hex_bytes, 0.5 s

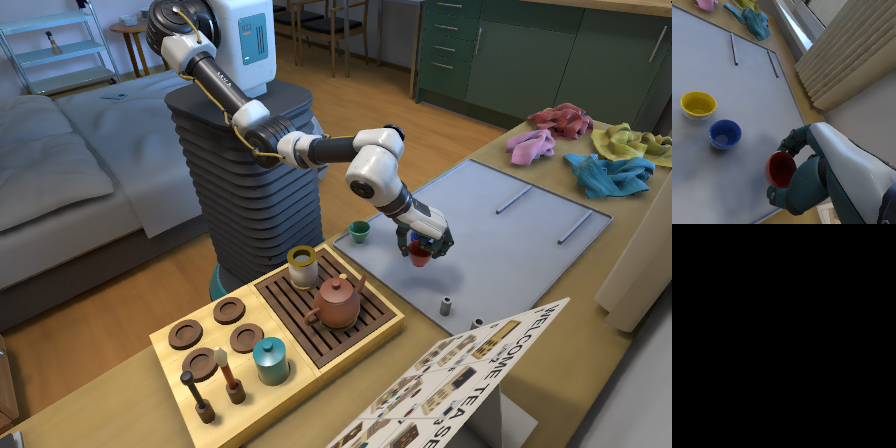R 150 539 564, 1 100 0, 100 -1 -1, 42, tips 15 17 124, 24 74 125, 6 74 125, -10 41 60, -21 40 55. Base. Camera 631, -3 63 77, 100 4 0

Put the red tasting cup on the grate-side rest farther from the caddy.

69031E50480B7F1C07B8480080080080080080080080080080180C7E07FE8117E6800800800
